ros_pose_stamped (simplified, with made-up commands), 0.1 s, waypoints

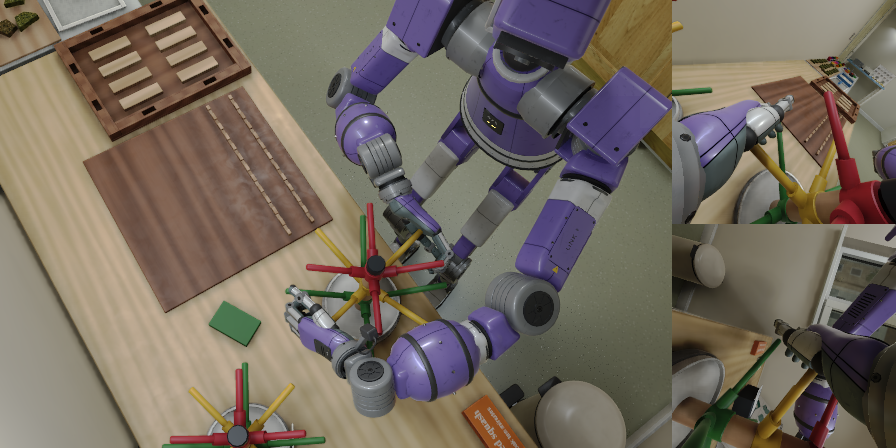R 388 101 147, 77 52 -37, -55 83 1, 0, tips 64 95 79, 23 80 105, 4 84 111, -13 78 106. L 544 35 156, -72 -46 -53, -64 72 25, 0, tips 65 -96 80, 23 -81 105, 5 -84 111, -13 -78 106. Base. Camera 817 237 1266, -32 -25 -92, -72 69 6
right_pose: {position: {x: 0.3877, y: 0.1006, z: 0.1467}, orientation: {x: -0.237, y: 0.794, z: 0.167, w: 0.535}}
right_gripper: {position: 0.0000}
right_thumb: {thumb_x: 0.0640, thumb_y: 0.0954, thumb_z: 0.0794}
right_index: {index_x: 0.0230, index_y: 0.0802, index_z: 0.1048}
right_middle: {middle_x: 0.0045, middle_y: 0.0840, middle_z: 0.1110}
right_ring: {ring_x: -0.0132, ring_y: 0.0785, ring_z: 0.1059}
left_pose: {position: {x: 0.5439, y: 0.0346, z: 0.1560}, orientation: {x: 0.367, y: -0.792, z: 0.064, w: 0.483}}
left_gripper: {position: 0.0000}
left_thumb: {thumb_x: 0.0645, thumb_y: -0.0956, thumb_z: 0.0797}
left_index: {index_x: 0.0231, index_y: -0.0807, index_z: 0.1046}
left_middle: {middle_x: 0.0045, middle_y: -0.0840, middle_z: 0.1107}
left_ring: {ring_x: -0.0133, ring_y: -0.0782, ring_z: 0.1056}
base: {forward: 0.0000, left: 0.0000, turn_left: 0.000}

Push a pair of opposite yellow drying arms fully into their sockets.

right_pose: {position: {x: 0.4075, y: 0.0981, z: 0.1427}, orientation: {x: -0.237, y: 0.793, z: 0.166, w: 0.536}}
right_thumb: {thumb_x: 0.0642, thumb_y: 0.0963, thumb_z: 0.0793}
right_index: {index_x: 0.0226, index_y: 0.0802, index_z: 0.1052}
right_middle: {middle_x: 0.0044, middle_y: 0.0847, middle_z: 0.1117}
right_ring: {ring_x: -0.0132, ring_y: 0.0782, ring_z: 0.1059}
left_pose: {position: {x: 0.5284, y: 0.0330, z: 0.1500}, orientation: {x: 0.367, y: -0.792, z: 0.064, w: 0.483}}
left_thumb: {thumb_x: 0.0644, thumb_y: -0.0956, thumb_z: 0.0791}
left_index: {index_x: 0.0235, index_y: -0.0805, index_z: 0.1046}
left_middle: {middle_x: 0.0045, middle_y: -0.0848, middle_z: 0.1113}
left_ring: {ring_x: -0.0135, ring_y: -0.0781, ring_z: 0.1061}
base: {forward: -0.0004, left: -0.0002, turn_left: 0.000}
